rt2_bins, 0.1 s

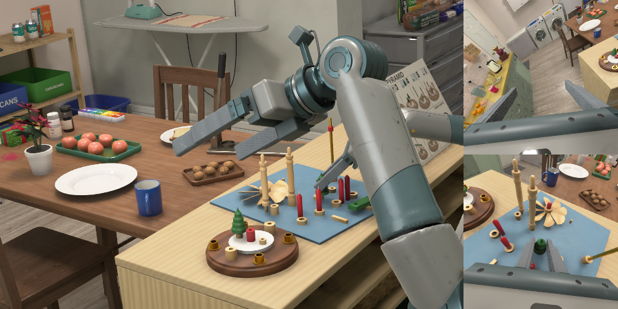R 664 -311 59, 69 17 -71, 24 -97 0, 30. L 460 554 491, 86 1 -52, -21 -91 -36, 128. Base. Camera -105 1473 876, 47 -81 -35, -88 -47 -9

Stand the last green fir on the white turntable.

0 128 133 137 128 128 132 216 128 128 128 128 128 128 0 128 128 128
